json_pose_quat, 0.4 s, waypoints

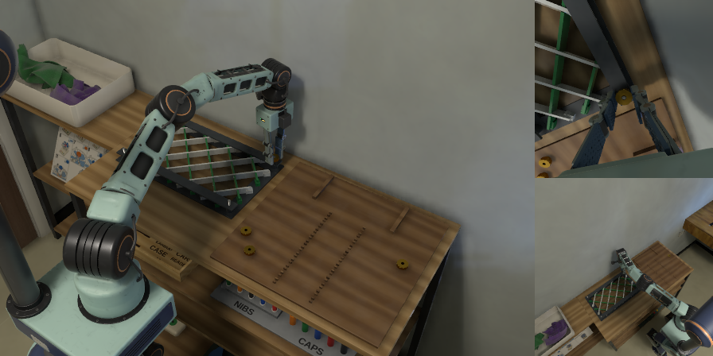R 705 37 57, -1 0 -100, 98 -19 -1, 28. Base. Camera -387 -668 1147, 61 41 -67, 55 -83 0
{"arm": {"position": [0.705, 0.037, 0.057], "rotation": [0.002, -0.773, -0.635, 0.003], "gripper": 0.028}, "base": [0.000, 0.000, 0.000]}

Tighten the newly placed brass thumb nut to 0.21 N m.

{"arm": {"rotation": [0.001, -0.737, -0.676, 0.003], "gripper": 0.043}}
